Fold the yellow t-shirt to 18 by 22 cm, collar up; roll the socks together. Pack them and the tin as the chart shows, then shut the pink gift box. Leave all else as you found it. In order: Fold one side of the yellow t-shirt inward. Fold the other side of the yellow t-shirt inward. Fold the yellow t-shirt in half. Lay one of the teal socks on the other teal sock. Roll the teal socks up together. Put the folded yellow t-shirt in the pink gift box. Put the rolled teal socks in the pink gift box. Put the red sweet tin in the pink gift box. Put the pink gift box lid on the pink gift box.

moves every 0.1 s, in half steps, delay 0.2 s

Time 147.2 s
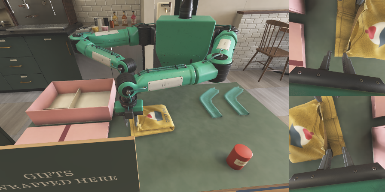C538 R481625386508597479400507494030e406560456 L482622352500600500600500505030e572565378

R504504501500500492497
R504504501500500492500
R506504503501500490500
R506504503501500490500
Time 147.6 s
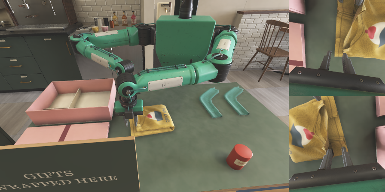C538 R481626386514597479401513495027e405561458 L482622352500600500600500505030e572565378

R504502501500500492500
R504502501500500492500
R504500501501500490500
R504500501501500490500
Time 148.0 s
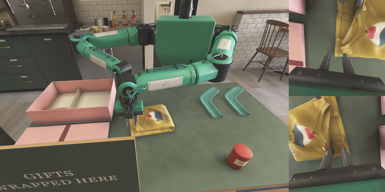C538 R482628386521596480402520495027e404562460 L482622352500600500600500505030e572565378

R506500503500500489500
R506498503500500489497
R504498501501500490500
R506498503501500490500
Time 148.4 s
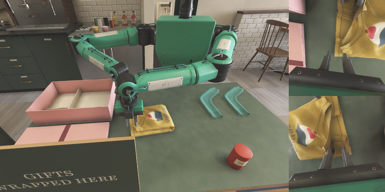C538 R483628386529594480404528495025e404564463 L482622352500600500600500505030e572565378

R506498503501500490500
R503496503501500490500
R500492503
R497486503
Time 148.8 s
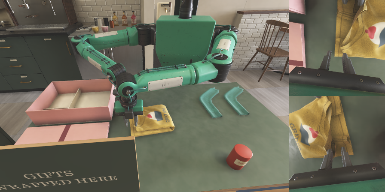C538 R483628386536591481407536495024e403564465 L482622352500600500600500505030e572565378

R496480504
R495476506
R492474506
R493474504e496488510
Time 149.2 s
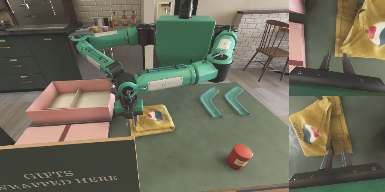C538 R482625387538591481407537495024e402564467 L482622352500600500600500505030e572565378

R496476504e499488504
R500480503500498503500e500490497
R500482503500500506500
R501482501499500507500
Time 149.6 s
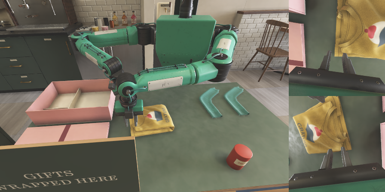C538 R480619388537591481407536494024e402561469 L482622352500600500600500505030e572565378

R501484501499500507500
R501486501500500508500
R501488501499500507500
R501488501499500507500
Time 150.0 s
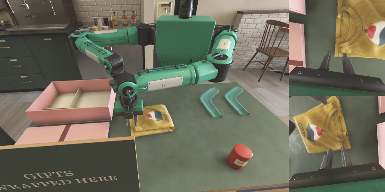C538 R480617388533593481405532495024e402560469 L482622352500600500600500505030e572565378

R503490503500500506500
R504490501500500506500
R503492500
R504494501500500503500
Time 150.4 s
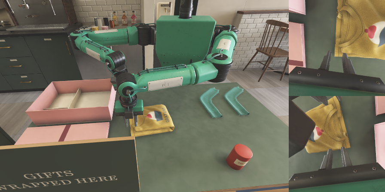C538 R480615388528594481404528495024e402559467 L482622352500600500600500505030e572565378

R504494501
hold
R501498501
hold
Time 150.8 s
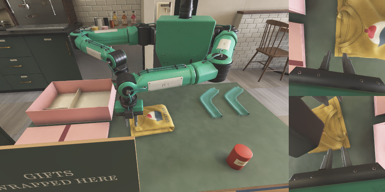C538 R481614388526595481404526495024e403558466 L482622352500600500600500505030e572565378

hold
R501494501e501494499 L501492501e496498504
R501484501e501486499 L501484501e496488504
R503474500e501478499 L503474503e494476503
R503466503e501470499 L503466503e494468503
R503458503e500462500 L503458500e496462504
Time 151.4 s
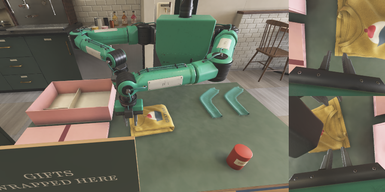C538 R481611387526595481404526495024e403555466 L482620352500600500600500505030e572562378

R501450501e500456500 L503450500e496458504
R503442500e501454499 L503442503e494456503
R503448500e501456499 L503448503e494456503
R503458503e501460499 L503458503e494460503
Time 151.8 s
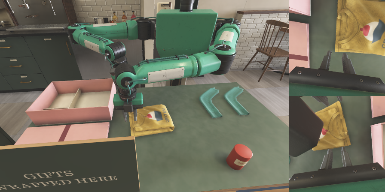C538 R481603388527594481404526495024e403548466 L482612352500600500600500505030e572555378

R501464501e500464500 L501462501e496466504
R501460501e500464500 L501460501e496466504
R501460501e501464499 L503460503e496462504
R503458503e501460499 L503458503e496460504
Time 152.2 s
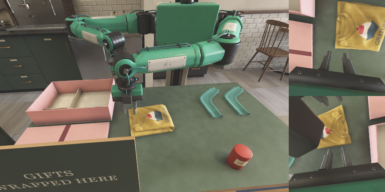C538 R481592387527594481404526495024e403536466 L482600352500600500600500505030e572543378

R504454501e501456499 L504452501e494458503
R503454500e501456499 L503454500e496460504
R501456501e501460499 L501458501e495460506
R503456503e500460500 L503456503e494460503
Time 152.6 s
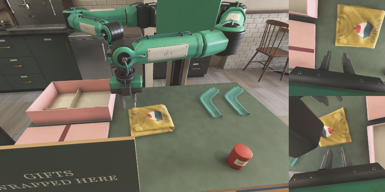C538 R481583387527594481404526495024e403527466 L482591352500600500600500505030e572533378

R503462503e501466499 L503460503e496464504
R501462501e501466499 L503462503e495464506
R501456501e501458499 L501456501e495460506
R504454501e501456499 L503454503e496458504
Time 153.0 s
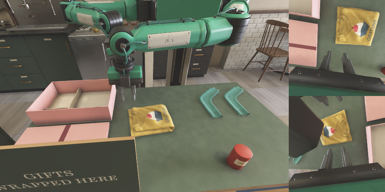C538 R481575388526594481404526495024e403521466 L482583352500600500600500505030e572527378

R504452501e501456499 L503452503e496456504
R503452503e501456499 L504452501e494458503
R501460501e500462500 L504460501e494464503
R501464501e501468499 L503464503e495468506
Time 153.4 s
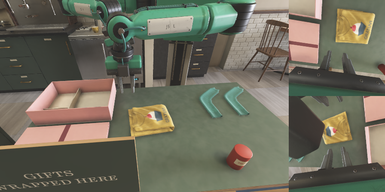C538 R481565387527594481404526495024e403511466 L482574352500600500600500505030e572517378

R501464501e501464499 L501462501e495466506
R503466503e500460497 L501466501e495466506
R504474501e500470497 L503476503e493472504
R504484501e500484497 L503484503
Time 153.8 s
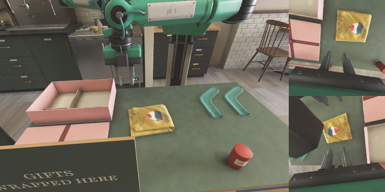C538 R480556387526594481404526495024e403500466 L482564352500600500600500505030e572507378

hold
R501496501
hold
hold
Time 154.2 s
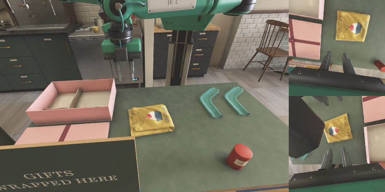C538 R481554388526595481404526495024e403498466 L482562352500600501600500505030e572504378

hold
L504496501 B499501500
B495508500
B489520500
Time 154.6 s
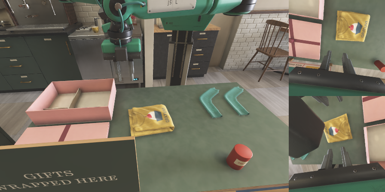C538 R481554388527595481404526495024e403498466 L482562352500600500600500505030e572504378

B482532500
B477541500
B473547500
B471550500
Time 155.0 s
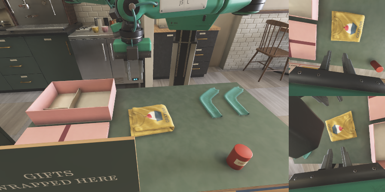C538 R492554391527594481404526495024e412498468 L493562355500600501600500505030e582504380

B471550500
B472548500
B476541500
B481533500
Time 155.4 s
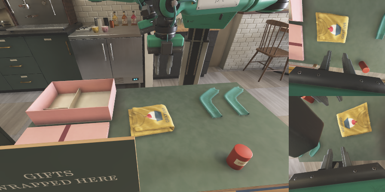C538 R516554399526595481404526495024e436498476 L518562363500600500600500505030e605504388

B488522500
B495509500
hold
hold
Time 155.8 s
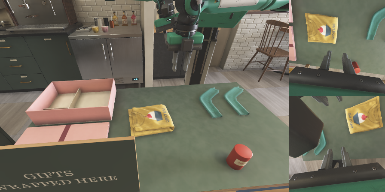C538 R531553403526595481403525495024e452498481 L533561367499600500600500505030e620504393

hold
hold
hold
hold
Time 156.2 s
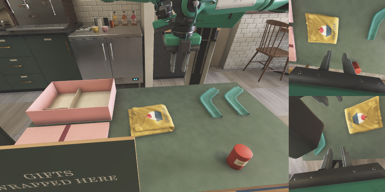C538 R530554403527594481404526495024e452498481 L531562367500600500600500505030e621504393

hold
hold
hold
L514500502
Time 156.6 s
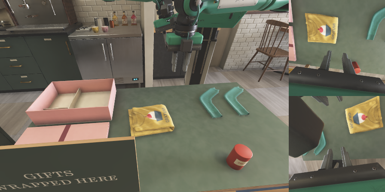C538 R530554403526595481404526495024e452498481 L532562367500600500600500505030e621504393

L528502502500498500500
L535504500500496500500
L537504502
L541506503500496500500
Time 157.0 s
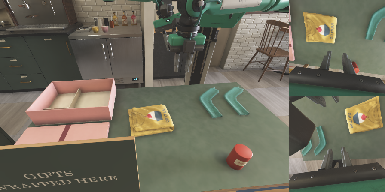C538 R530554403526595481404526495024e452498481 L536563367500600500600500507030e626505391

L545506502500496500500
L551508504500496500500
L555508506500496500500
R504500501 L558510505500496500500e556504484
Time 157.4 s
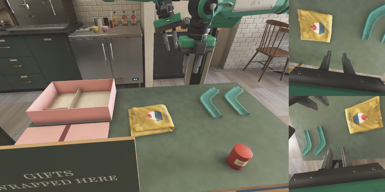C538 R530554403527594481404526495024e452498481 L545565367500600500600500509030e637507386

R507502501500498500500 L560512507500494500500e558502486
R513506501500494503500 L563514510500494500500
R518512501500490506500 L565514510501494499500
R525518499502488507500 L568514512501494499500
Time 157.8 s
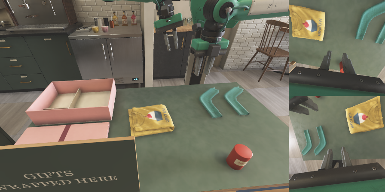C538 R531555403526595481404525493024e452498480 L558568369500600499599501513030e650508383

R531522499502486507503 L570516514500494500500
R534526499503484508500 L570518516500494500500
R537526499503482508500 L571518518500494500500e565508498
R541528497502480510500 L570518519500492500500e564502500
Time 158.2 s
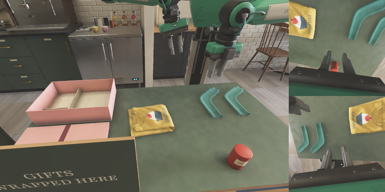C538 R536559402523596485404521484027e454499474 L571571371500600499598500518030e662510381

R544532497502478510500 L571518521501492499500
R548534496503476511500 L571520524501494499500
R549536494503474511503 L571522526500494500500
R552536494502472513500e548508429 L570522528500492500500
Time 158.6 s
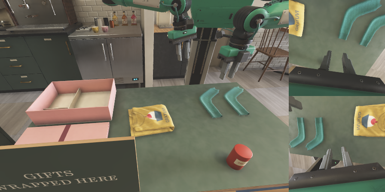C538 R545566401518598491406515469027e460501462 L586576375500600500597500523030e677511381

R555538494502472513500e550504429 L569522529500490500500
R556538493502472513500 L570522533500490500500
R559540493503472514500 L572522538501492499500
R561540491503470514500 L572522540501492499500
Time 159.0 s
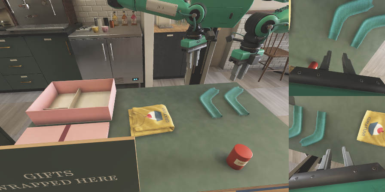C538 R558576399509600496415506447030e473504443 L604582382500600499595501530030e696514385

R559538490503470514503 L573524545500490500500
R563536488502470507500 L571524548500490500500
R566538488500470503500 L569524552500492500500
R568536487499472501500e568522457 L567524552500492500500
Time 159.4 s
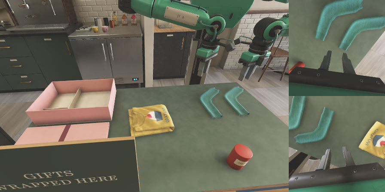C538 R570584396500600500427500431033e484507432 L618587389500600499593501536030e707516389

R569534485500472500500e568518460 L564524552501490499500
R570534487499472499500 L559526554501490499500
R570534487499472499500 L555528552500492500500e549508535
R569530485499472499500 L551528554500492500500e542506534
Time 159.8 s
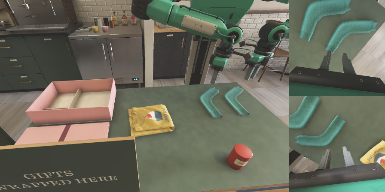C538 R588594392500600500446500416033e503513420 L634594402500600500590500543030e725519399

R566530485499472499500 L547528552500492500500
R565532487500472500500 L541528550501492499500
R563530486500474500500 L535528547501492499500
R559530487499476499500 L528530546500492500500
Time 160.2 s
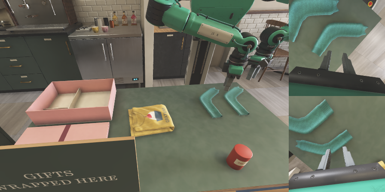C538 R603601389500600500466500406033e519518415 L645600413500600500587500549030e734521407

R558532489499476499500 L527532545500492500500
R553532490499476499500e562518493 L522532543500492500500
R549530492499478499500 L521532539500492500500
R546530492499480499500 L519534538500494500500
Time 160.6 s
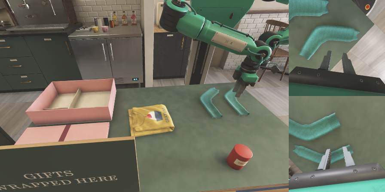C538 R615608386500600501482500402033e529523413 L651607421500600500584500554030e738524411

R542532493500484500500 L515534536500494500500
R535530495500488500500 L514532532499494499500
R532528495499488499500 L512530531499494499500
R528524496499490499500 L509528528500494500500
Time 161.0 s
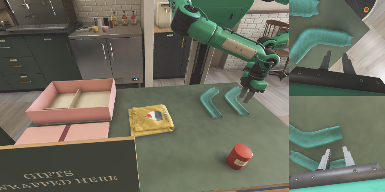C538 R625615383500600501496501400033e542527412 L655615429500600500582500558030e741528416

R525522499499492499500 L509524525
R521520498499492499500 L508520521500496500500
R516516498499494501500 L505516518
R507508501 L500508511
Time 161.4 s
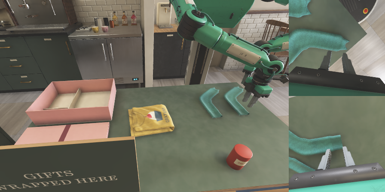C538 R631621383500600500504500400033e550531414 L658621434500600500579500561030e742532419

hold
R499498501499500499500
hold
hold
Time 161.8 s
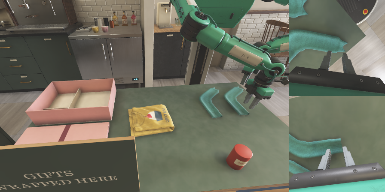C538 R633623382500600500506500400033e553533414 L658623436500600500579500562030e742534420

hold
R496498502 L497500503
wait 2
L499498501
hold
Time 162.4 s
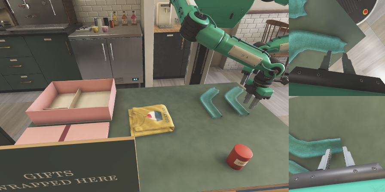C538 R633623382500600500506500400033e553533414 L658623436500600500579500562030e742534420

hold
R496510504 L497510503
R495522506 L497524506
R493532507e506514505 L496532507e487512493
R492536509501500499500 L495536506
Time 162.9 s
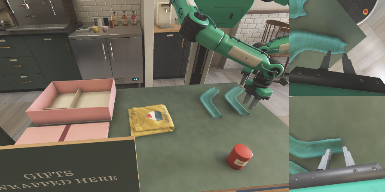C538 R632626382500600500506500400033e553535415 L658626436500600500579500562030e741535420

R493532507 L497534506500502500500
R492526506 L497528506
R496512504 L499514504
hold
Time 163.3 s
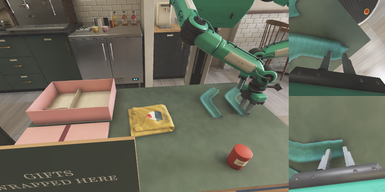C538 R631633383500600500506500400033e553538416 L657633437500600500579500561030e738539419

R500498503 L499498501
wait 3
R499498501
R499502501 L499500501
L499502501
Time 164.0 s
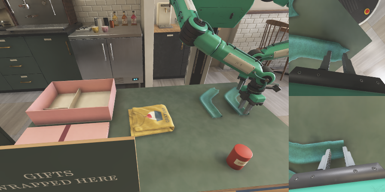C538 R631634384500600500506500400033e553539417 L657634437500600500579500561030e738539419

R499502501 L500504503
R499504501 L500504503
hold
R499502501 L499502501
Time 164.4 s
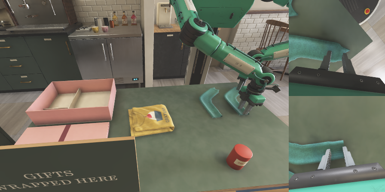C538 R631635384500600500505500400033e554540417 L657635437500600500579500561030e738540419

R499504501500500500497 L499502501
R499502504500500500496 L497502503
hold
R499500501500500500503
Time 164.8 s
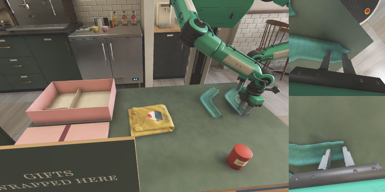C538 R631636384500600501505501400029e554540417 L657635437500600500579500561030e738540419

hold
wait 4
L499500501
R499502501 L499502501
L500504503
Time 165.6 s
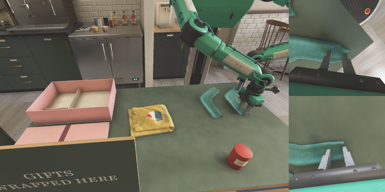C538 R631636384500600501505501400032e554540417 L657636437500600500579500561030e738540419

L500504503
L499504501501500499500
hold
R499504501
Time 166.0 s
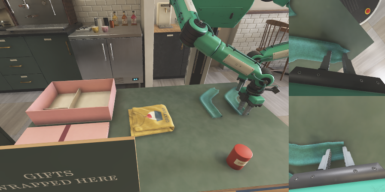C538 R631636384500600500505500400031e554540417 L657636437500600500579501561030e738540419

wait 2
R499502501 L500502503
hold
R497502506500500500495 L497502500500500500495
R497502511 L493502496
R498502514500500500495 L491502495
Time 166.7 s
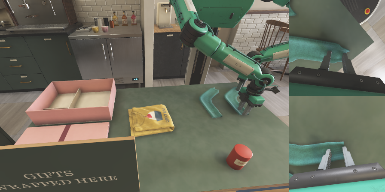C538 R631636384500600500505500400031e554540417 L657636437500600500579500561030e737540419

R498502514 L491502495501500499495
R497504511500500500495 L491502497
R497504511 L493502496500500500495
R497502511500500500495 L494504497
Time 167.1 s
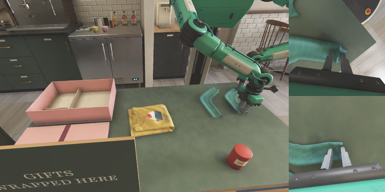C538 R631636386500600500505500400022e553540417 L656636436500600500579500561020e736541418

L497502500500500500495
R499504504503500500497
L499504501499500499497
R497504503500500500497
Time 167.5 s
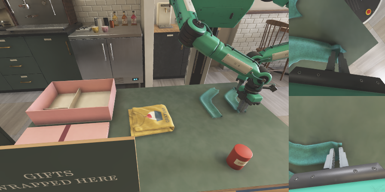C538 R631636387500600500506499400012e552540417 L655636435500600500579500561010e736541418

L501502501500500500504
R497502503500500500504
L499504501500500500497
R497504503
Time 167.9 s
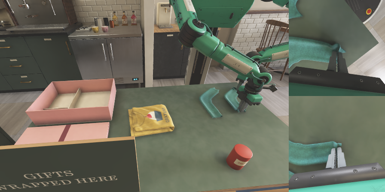C538 R631636387500600500506500400004e553540417 L655636435500600500579500561007e736541418

R497504503500500500497
L501502501501500499506
hold
L500504503500500500497
